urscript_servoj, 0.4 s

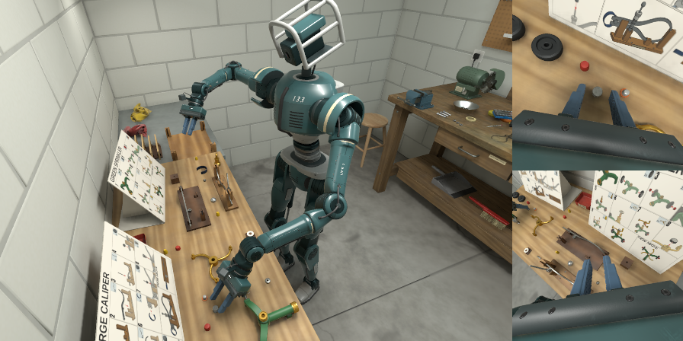R joints 93 99 -93 128 -90 46 -1, 420 -340 280, 60 34 -72, 49 -87 0, 20. L joints 41 28 -36 58 -146 46 14, 672 318 36, 64 -2 -76, -2 -100 0, 42. Torso joints 501. Base. Camera 850 793 896, -47 -66 -58, -80 60 -2
servoj([1.6172, 1.7210, -1.6306, 2.2272, -1.5748, 0.8032, -0.0136]) # right
rq_move(208) # right
servoj([0.7097, 0.4964, -0.6348, 1.0186, -2.5481, 0.7971, 0.2438]) # left
rq_move(159) # left
set_torso([0.501])
set_base([0.000, 0.000, 0.0000])

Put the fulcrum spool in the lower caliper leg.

servoj([0.7193, 0.4800, -0.6394, 0.9744, -2.5443, 0.7710, 0.2282]) # left
rq_move(180) # left
